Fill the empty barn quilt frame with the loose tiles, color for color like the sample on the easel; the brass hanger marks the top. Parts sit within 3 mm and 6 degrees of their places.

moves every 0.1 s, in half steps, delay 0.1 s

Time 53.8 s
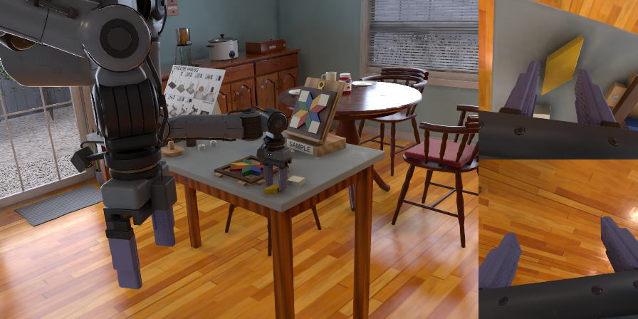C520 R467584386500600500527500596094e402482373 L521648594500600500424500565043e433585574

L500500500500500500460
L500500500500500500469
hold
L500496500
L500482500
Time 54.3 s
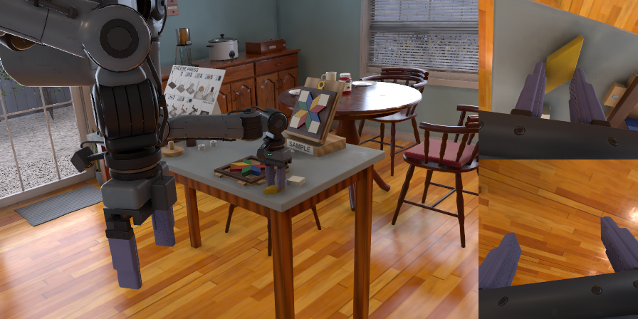C520 R467584386500600500527500596094e402482373 L521648594500600500424500565030e433585574

L498466505
L497456527500502500500
L492456552
L489470575500504500500
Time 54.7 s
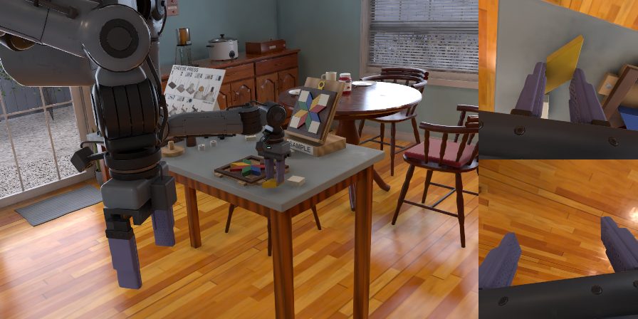C520 R467584386500600500527500596094e402482373 L520641596500600500424500565030e432585576

L490484588500504500500
L488494594500504500500
L485498597501506502500
L485500597501506502500
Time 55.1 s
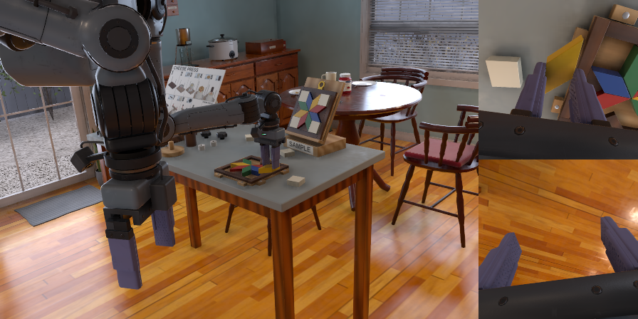C520 R467584386500600500527500596094e402482373 L518637614500600499426501567030e436585576

L487500596502504499500
L488502589502504499500
L488506582500504500500
L492512559
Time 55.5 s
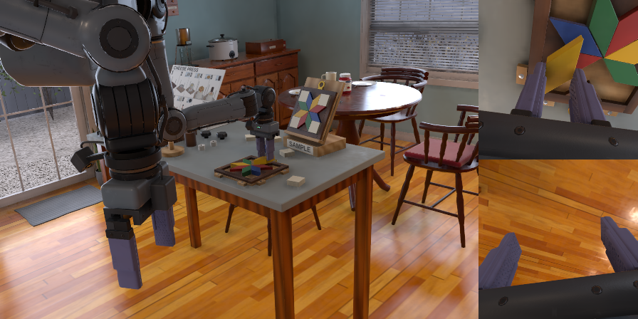C520 R467584386500600500527500596094e402482373 L514637635500600500429500570030e443585580

L495514537503502501500
L497512515
hold
hold
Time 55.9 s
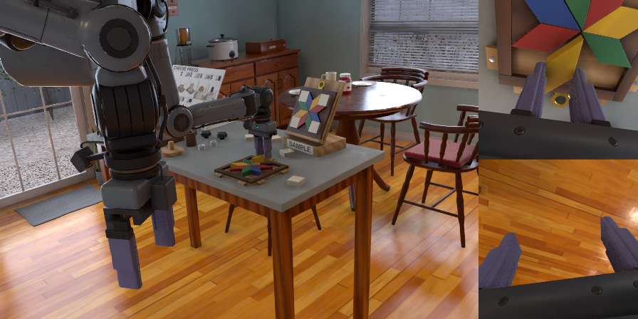C520 R467584386500600500527500596094e402482373 L513639645500600500430500571030e446585584

hold
L500504500
L501508502
L501510502
L500512500
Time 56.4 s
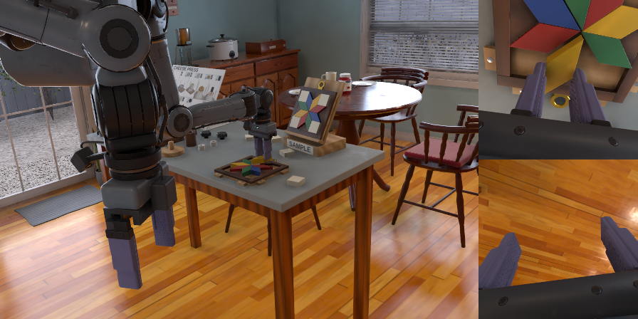C520 R467584386500600500527500596094e402482373 L513641645500600500430500571030e446584584

L500510496
L499510494
L498512497
L500512500
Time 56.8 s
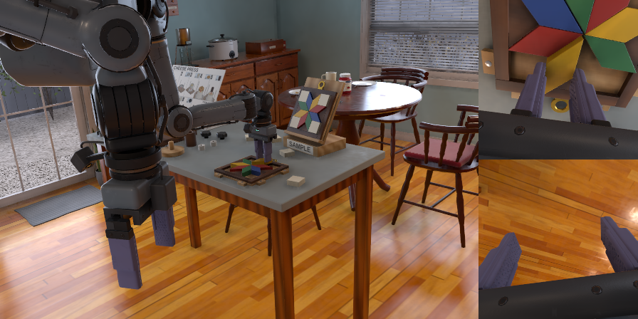C520 R467584386500600500527500596094e402482373 L513643644500600500430500571030e446585583

L501512502
L501508502
L498504501
hold
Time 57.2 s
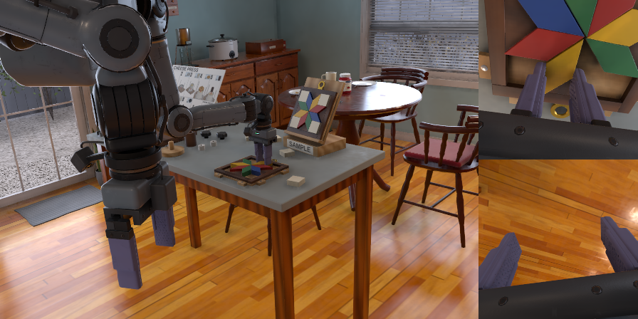C520 R467584386500600500527500596094e402482373 L513645644500600500430500571030e446585583

hold
hold
L500500500500500500510
L500500500500500500507
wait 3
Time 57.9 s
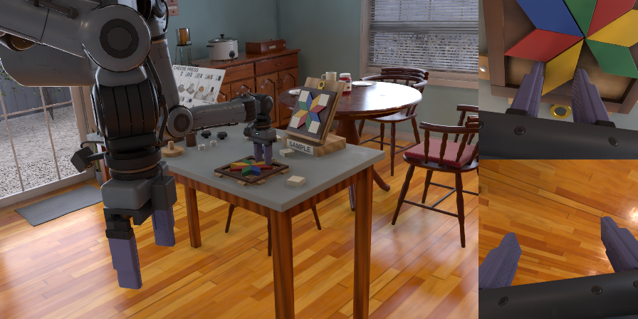C520 R467584386500600500527500596094e402482373 L513646644500600500430500571040e446585583

hold
L502492503
L500474509
L501468531500498500506
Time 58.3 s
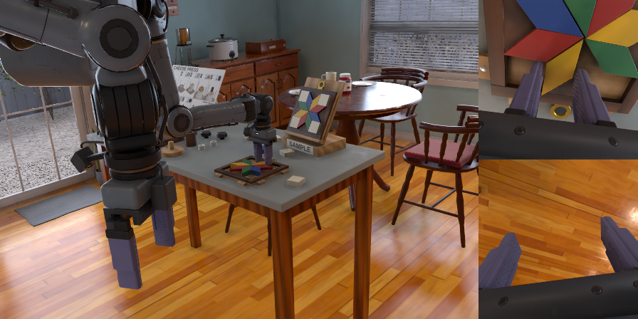C520 R467584386500600500527500596094e402482373 L513645645500600500430500571037e446585583

L503478563
L506488588500496500500
L507494599500494500500
L507498604500496500500
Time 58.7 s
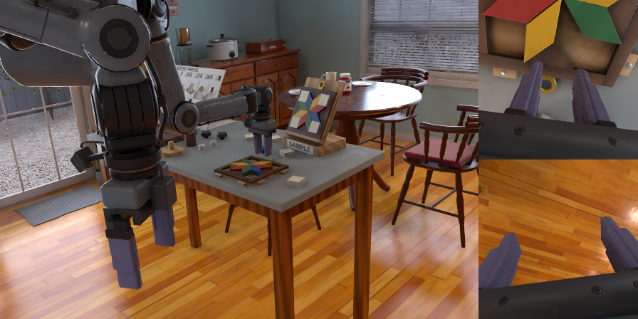C520 R467584386500600500527500596094e402482373 L514640657500600500429500570037e452583591

L505498605500496500500
L504498603500494500500
L503500597
L504504580502496499500
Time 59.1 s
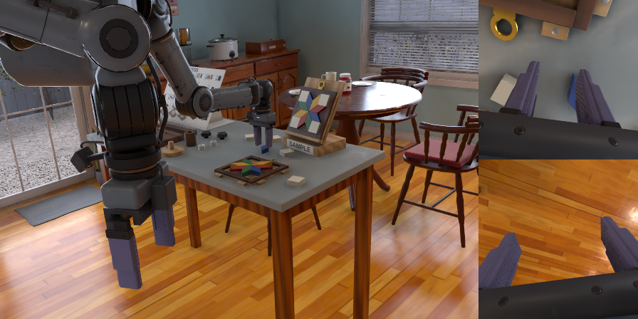C520 R467584386500600500527500596094e402482373 L515640680500600499426500567043e462575608

L504508560
L502508533
L501502513
hold
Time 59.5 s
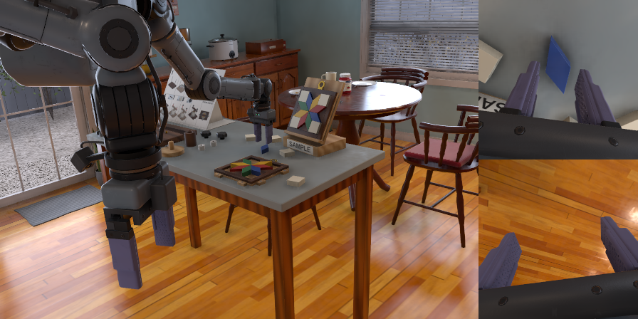C520 R467584386500600500527500596094e402482373 L515641693500600500425500566043e467566620

hold
L502514499
L503528498
L502530499
